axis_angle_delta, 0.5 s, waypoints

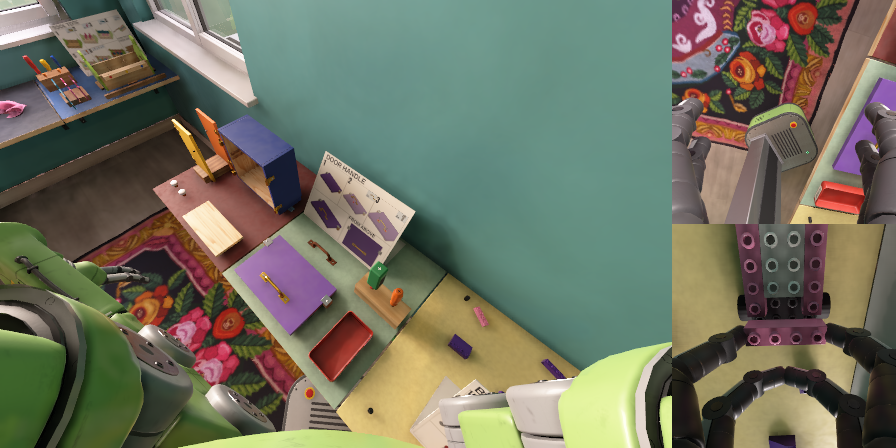R 135 -569 70, -1 1 -100, -76 65 1, 56, tips 18 -34 146, 18 38 146, -18 5 139, -18 -5 139. L 268 550 328, 0 0 -100, 90 -44 0, 126, tips 18 74 147, 18 -74 147, -18 -74 147, -18 74 147. Base. Camera 102 6 955, 56 4 -82, 8 -100 0

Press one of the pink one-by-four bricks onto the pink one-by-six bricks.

right position: -0.1 0.0 -1.1; rotation: -0.69 -0.73 -0.02 0.3; gripper: 4.1; thumb: 0.0 4.1 -1.6; index: 0.0 -5.6 -2.7; middle: 0.0 -2.4 -1.5; ring: 0.0 2.4 -1.6
left position: 0.0 0.0 0.0
base: 0.0 0.0 0.0
